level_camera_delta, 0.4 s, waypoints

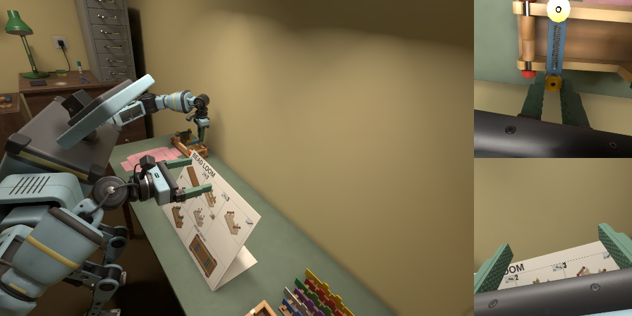R -67 387 493, 83 7 55, 55 3 -83, 110. L -140 650 1185, 0 100 0, -53 0 85, 21. Base. Camera 770, 6 55 83, 99 -11 0

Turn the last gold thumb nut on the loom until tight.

R500500500 L499501500500557500515 B500500500
